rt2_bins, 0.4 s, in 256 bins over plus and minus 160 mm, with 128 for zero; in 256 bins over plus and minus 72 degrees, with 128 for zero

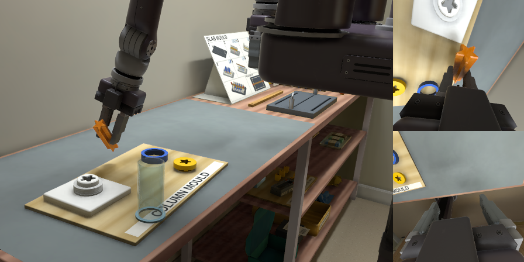R 296 -288 245, 0 0 -100, 0 -100 0, 94. L 493 113 99, 28 11 -95, 94 18 30, 26. Base. Camera -110 803 410, 46 -83 -31, -87 -49 5

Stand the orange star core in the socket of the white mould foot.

0 129 128 128 128 128 128 0 105 186 148 178 149 153 254 128 128 128
